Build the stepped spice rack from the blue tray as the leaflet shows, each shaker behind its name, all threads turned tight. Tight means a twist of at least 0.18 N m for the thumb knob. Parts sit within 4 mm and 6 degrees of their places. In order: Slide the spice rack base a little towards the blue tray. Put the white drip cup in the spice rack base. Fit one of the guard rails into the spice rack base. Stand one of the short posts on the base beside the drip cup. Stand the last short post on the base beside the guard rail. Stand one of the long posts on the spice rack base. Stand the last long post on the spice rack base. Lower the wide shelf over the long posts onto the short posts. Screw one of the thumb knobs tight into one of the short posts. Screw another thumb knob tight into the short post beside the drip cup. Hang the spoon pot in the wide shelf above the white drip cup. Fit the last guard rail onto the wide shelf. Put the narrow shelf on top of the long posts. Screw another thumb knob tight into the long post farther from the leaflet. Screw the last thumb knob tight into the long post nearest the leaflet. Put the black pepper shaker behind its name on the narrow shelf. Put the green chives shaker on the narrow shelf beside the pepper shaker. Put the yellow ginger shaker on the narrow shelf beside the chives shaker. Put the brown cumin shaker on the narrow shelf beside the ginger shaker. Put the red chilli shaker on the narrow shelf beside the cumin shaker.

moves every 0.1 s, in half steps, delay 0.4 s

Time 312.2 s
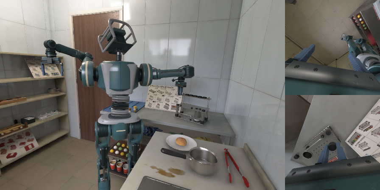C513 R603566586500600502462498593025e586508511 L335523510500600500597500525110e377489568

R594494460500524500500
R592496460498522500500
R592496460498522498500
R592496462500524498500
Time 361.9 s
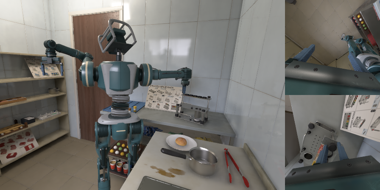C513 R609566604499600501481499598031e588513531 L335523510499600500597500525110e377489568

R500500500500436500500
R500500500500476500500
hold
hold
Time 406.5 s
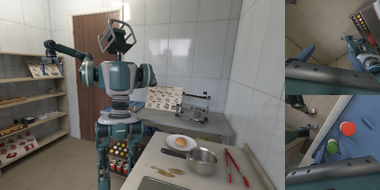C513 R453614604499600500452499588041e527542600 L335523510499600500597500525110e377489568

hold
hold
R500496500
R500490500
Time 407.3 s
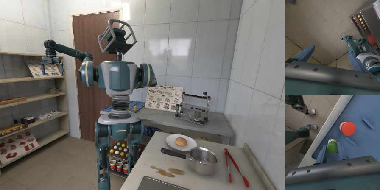C513 R453613604498600500452499588031e527541600 L335523510499600500597500525110e377489568

R500420500e505458509
R500442500e503466506
R500466500
hold
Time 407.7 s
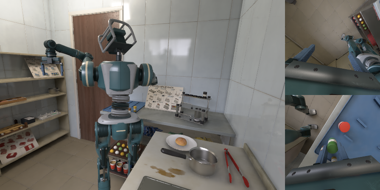C513 R453599604498600501452499588031e529535602 L335523510499600500597500525110e377489568

hold
hold
hold
B500500499
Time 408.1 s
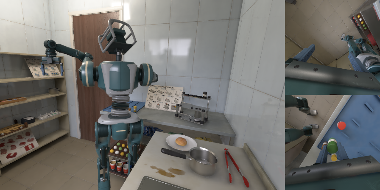C513 R453590604498600500452499588031e529530603 L335523510499600500597501525110e377489568

B500500491
B500500476
B500500459
B500500445
B500500436
B500500432
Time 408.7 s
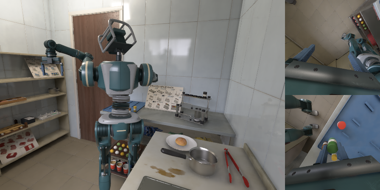C513 R455591604498600500454499589031e532531600 L335523513500600500597500523110e380489571

B500500433
B500500440
B500500450
B500500464
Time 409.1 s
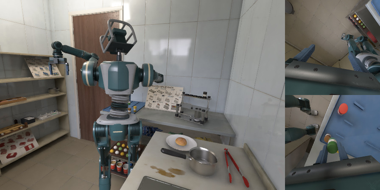C513 R472591603498600501469499595031e549531585 L338523533500600500600500507110e393489584

B500500481
hold
hold
hold
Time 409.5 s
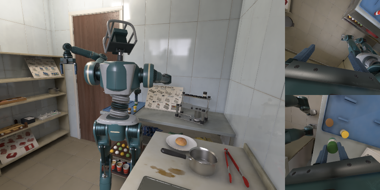C513 R489591599498600501486499599031e561531570 L346523553499600500599501490110e407489593

hold
R502500500
R512496498
R527492496
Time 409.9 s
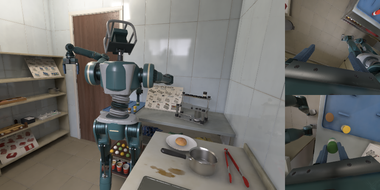C513 R491591598499600501488499599031e561531570 L346523555500600500599500488110e408489593

R551484493500502500500
R574476490500504500500
R591472486500504500500
R595470485500504500500
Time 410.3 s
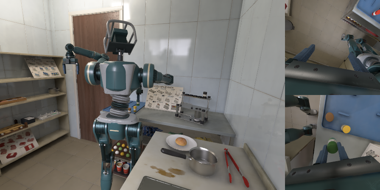C513 R493590598499600501488499599031e564530568 L346523555500600500599500488110e408489593

R595470485498504500500
R597470487498504500500
R597470487500504498500
R597470485500504498500
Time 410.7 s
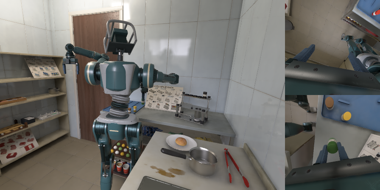C513 R509585596498600502490498600031e577526555 L346523555500600500599500488110e408489593

R595470485500504500500e534476426
R597472485500504500500
R597472487500504500500
R597472485498506500500
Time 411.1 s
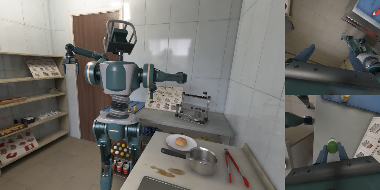C513 R530579592499600502493498600031e588523539 L346523555500600500599500488110e408489593

R597470485
R597470487500504498500
R597470487500504498500
R597470485500504498500
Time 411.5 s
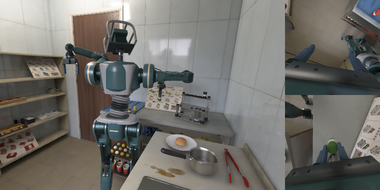C513 R551572589498600502496498600031e593519523 L346523555500600500599500488110e408489593

R595470487500504500500
R595472485500506500500
R597472487
R597470487500504498500
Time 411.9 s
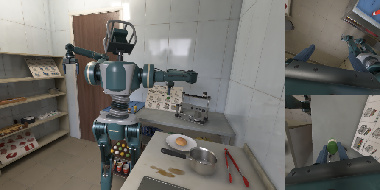C513 R572566586499600502499498600031e594518512 L346523555500600500599500488110e408489593

R597470485500504498500
R597472485500504498500
R597474487500504498500
R595476487500504498500
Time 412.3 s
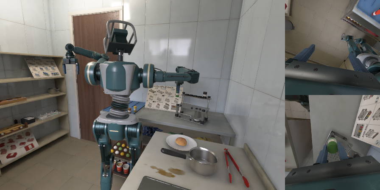C513 R593560583499600502502498600031e594518507 L346523555500600500599500488110e408489593

R595482487500504498500
R595490487498504500500e496492528
R592496488500504498500e495490534
R584500489500504498500e495488538
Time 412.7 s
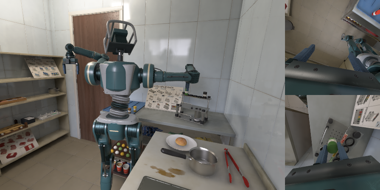C513 R617553579499600502506498600031e594517509 L346523555500600500599500488110e408489593

R562502492
R539500497500502498500
R518500500
R506500501
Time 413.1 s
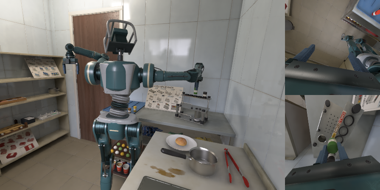C513 R636552576498600502509498600031e594515516 L347523555500600500599500488110e408489593

hold
hold
hold
hold
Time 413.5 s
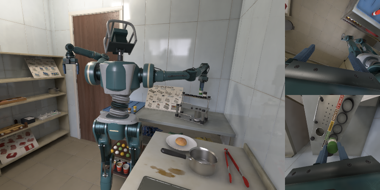C513 R641552575499600502510498600031e593514519 L346523555500600500599500488110e408489593

R498500500
hold
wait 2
R497502504
R497506506498500500500
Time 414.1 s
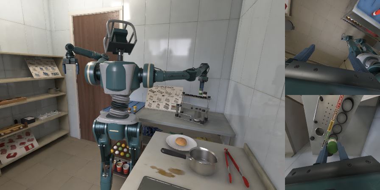C513 R641552575499600502510498600031e593515519 L346523555500600500599501488110e408489593

R497514506498498500500
R497520506
R500520502
R500518500
R500516500
R500514500
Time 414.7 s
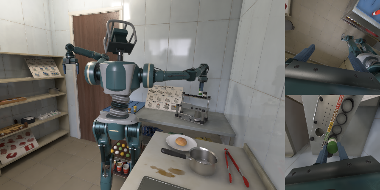C513 R641554576500600501509499600031e593515520 L346523555500600500599500488110e408489593

R500510500
R500506500
hold
hold
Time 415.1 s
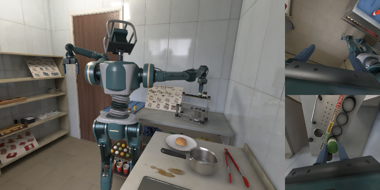C513 R641558577499600501509499600031e594516519 L346523555500600500599500488110e408489593

R500500500500500500510
hold
hold
hold
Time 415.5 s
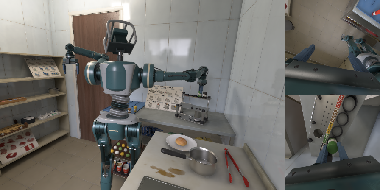C513 R641559577499600501509499600031e594516519 L346523555500600500599500488110e408489593

hold
R500492500
R498482500
R490468503
R479460505
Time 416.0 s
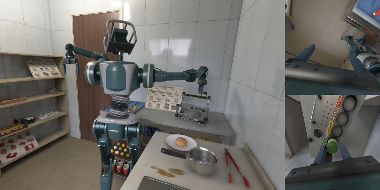C513 R641559577499600501509499600041e594516519 L346523555500600500599500488110e408489593

R454470512
R431488517500502500500
R417508519
R410524520500502500500
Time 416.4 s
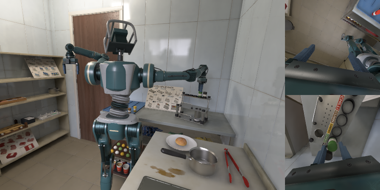C513 R638553577499600501509499600041e594515519 L346523555500600500599501488110e408489593

R410532522
R410534520500502502500
R408534522
R410532522500502502500
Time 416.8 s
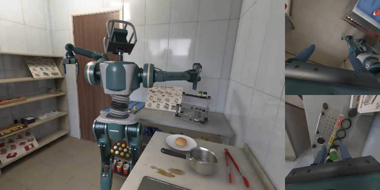C513 R622554581500600502510498600041e594517513 L346523555499600500599501488110e408489593

R410532522
R410534520500502502500
R410534520e499500520
R410532520500502500500e498500526
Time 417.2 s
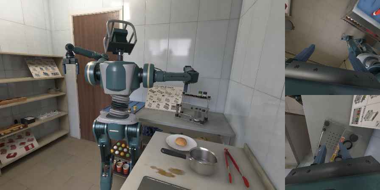C513 R602561586500600501511499599041e594518511 L346523555499600500599501488110e408489593

R410532522e498504532
R412532522500502500500e497504538
R412530522e492506543
R410530522502502502500
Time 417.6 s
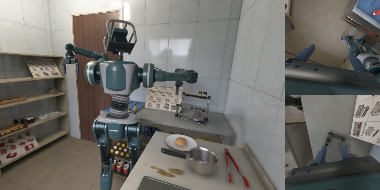C513 R583568590500600501513499599041e594518516 L346522555499600500599501488110e408488594

R410534520
R412532520500502500500
R412532522
R410532522
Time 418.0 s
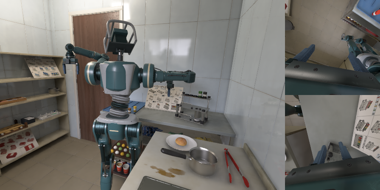C513 R564575595500600501514499599041e592520525 L346523555499600500599501488110e408489593

R410532520500502502500
R412532520
R412532522502502500500e459514567
R410532522
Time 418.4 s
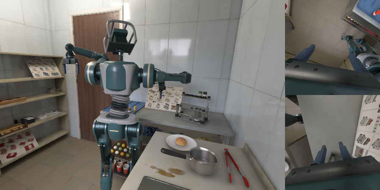C513 R544582600500600501515499599041e588524538 L346523555499600500599501488110e408489593

R410532522500502500500
R412532520
R412532520
R410532522502502500500
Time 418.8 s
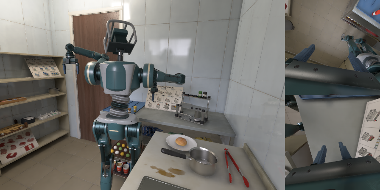C513 R523590605500600501517499599041e579527552 L346523555499600500599501488110e408489593

R410532520e434516552
R412530520
R416528521
R423528518500502502500
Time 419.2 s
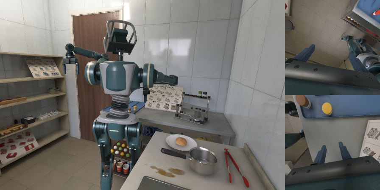C513 R506596609499600501518499598041e566533565 L347523555499600500599501488110e408489593

R444522515
R464512509502502500500
R483504504
hold
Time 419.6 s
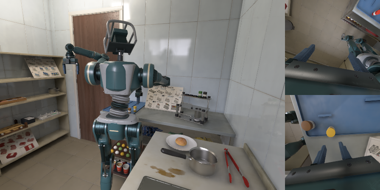C513 R488602614499600500519500598041e551537574 L346523555499600500599501488110e408489593

hold
R502506500
R502514500
R502526500500498500500
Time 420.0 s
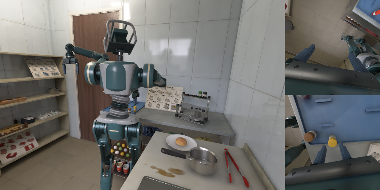C513 R483604615499600501520499598041e547538576 L346523555500600500599501488110e408489593

R500534498
R500534498
R500528500
R500520500
R502512500
